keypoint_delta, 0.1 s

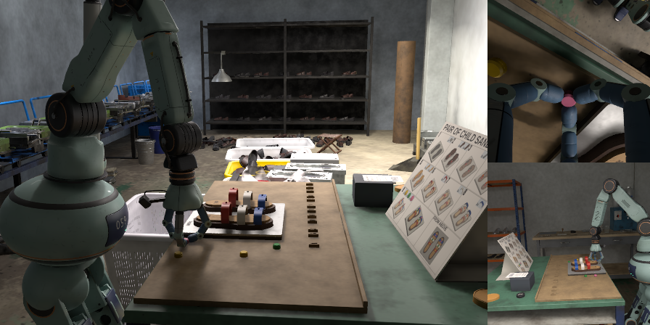R -144 428 1099, 0 100 0, 11 0 99, 13, tips 0 -15 132, 12 7 130, -12 8 130. Base. Camera 1299, 0 21 98, 100 1 0

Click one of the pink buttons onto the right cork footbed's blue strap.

R500473500502501513499501487t500503498i496497498m504497498 B500500500
